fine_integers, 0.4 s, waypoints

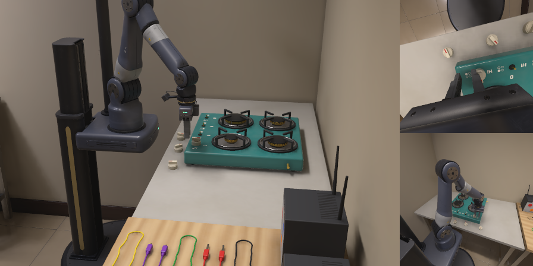R 352 -178 962, 0 0 -100, -7 100 0, 25. Base. Camera 634 -1806 1650, -13 91 -38, 99 14 0
35231,-17788,96175,-1110,31373,27,2507,0,0,0

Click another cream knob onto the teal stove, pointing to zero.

30548,-23185,90217,-3135,31243,-47,2501,2,9,0
